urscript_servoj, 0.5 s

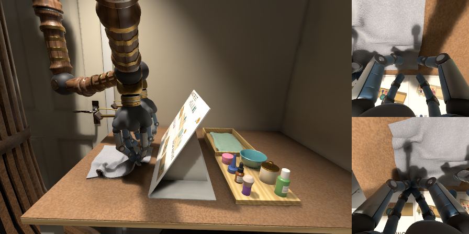R joints 40 74 -133 115 50 -62 58, 465 -140 61, 5 -1 -100, 81 58 3, 5, tips 0 -9 178, 13 1 176, -1 16 175, -12 5 178. L joints -41 0 11 107 -1 -103 -25, 487 14 61, 5 -1 -100, -58 81 -4, 57, tips 0 38 179, 38 -1 179, 1 -38 179, -38 0 179. Torso joints 664. Base. Camera 505 -675 349, 17 95 -27, 99 -17 4
servoj([0.6901, 1.2936, -2.3257, 2.0098, 0.8668, -1.0837, 1.0064]) # right
rq_move(248) # right
set_thumb([0.000, -0.009, 0.178]) # right
set_index([0.013, 0.001, 0.176]) # right
set_middle([-0.001, 0.016, 0.175]) # right
set_ring([-0.012, 0.005, 0.178]) # right
servoj([-0.7082, -0.0021, 0.1866, 1.8590, -0.0199, -1.8050, -0.4296]) # left
rq_move(181) # left
set_thumb([0.000, 0.038, 0.179]) # left
set_index([0.038, -0.001, 0.179]) # left
set_middle([0.001, -0.038, 0.179]) # left
set_ring([-0.038, 0.000, 0.179]) # left
set_torso([0.664])
set_base([0.000, 0.000, 0.0000])

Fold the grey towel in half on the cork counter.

servoj([0.6801, 1.2659, -2.3285, 1.9217, 0.9294, -1.0307, 0.9254]) # right
rq_move(255) # right
set_thumb([0.000, 0.017, 0.160]) # right
set_index([-0.018, 0.000, 0.152]) # right
set_middle([0.000, -0.014, 0.153]) # right
set_ring([0.024, 0.000, 0.148]) # right
servoj([-0.6996, 0.0450, 0.1862, 1.7239, -0.0090, -1.7618, -0.4349]) # left
rq_move(182) # left
set_thumb([0.000, 0.037, 0.179]) # left
set_index([0.039, -0.001, 0.179]) # left
set_middle([0.000, -0.038, 0.179]) # left
set_base([0.000, 0.000, 0.0001])
